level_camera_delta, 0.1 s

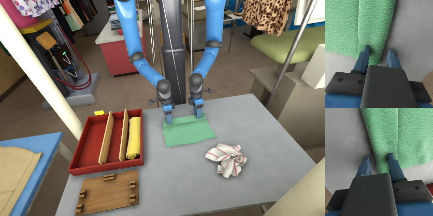R -42 690 666, 3 98 -18, 16 -19 -97, 41. L 135 690 696, 3 98 -18, -16 18 97, 41. Base. Camera 708, -8 66 75, 99 12 0

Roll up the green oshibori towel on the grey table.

R500502501501500500481 L500502500500500500481 B500500500
